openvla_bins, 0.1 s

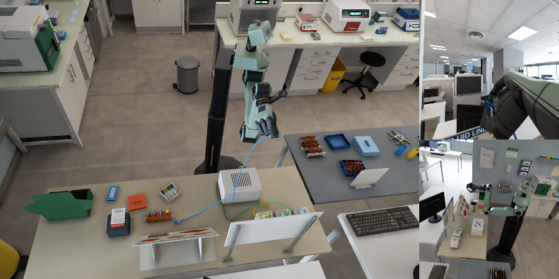R 284 -4 1165, 32 95 2, -47 18 -87, 1, tips 25 42 128, 26 69 130, 8 54 76, -13 52 67. Base. Camera 1571, 6 -66 -75

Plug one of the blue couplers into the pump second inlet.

142 132 138 126 134 136 0 128 128 128 128 128 128 128 128 128 128 128 128 128 128 128
